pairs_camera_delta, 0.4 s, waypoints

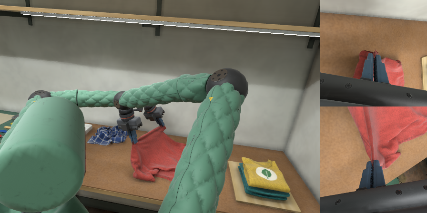R -126 166 1040, 20 92 34, 87 -1 -48, 3. L 10 107 1276, 47 71 52, 82 -13 -56, 4. Base. Camera 680, 7 -93 -35

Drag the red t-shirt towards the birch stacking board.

R: position x=-74 y=+46 z=+58 rotation rx=-2.6 ry=+3.3 rz=-3.6 grip=-3 | L: position x=-64 y=+40 z=+52 rotation rx=+5.7 ry=-1.1 rz=+1.8 grip=+2 | base forward=+0 left=+0 turn_left=+0.0
